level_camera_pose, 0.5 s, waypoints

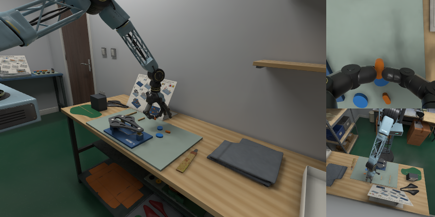R -35 444 986, 0 100 0, 83 0 56, 7, tips 0 -18 158, 30 100 173, 0 12 160, -30 102 173. Base. Camera 514, 1 36 93, 100 -4 0
R491611497500600500583500556007t500500500i500500500m500500500r500500500 B500500500

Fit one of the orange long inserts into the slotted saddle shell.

R468600478499600499583501556000t500502499i500499500m500496498r500499501
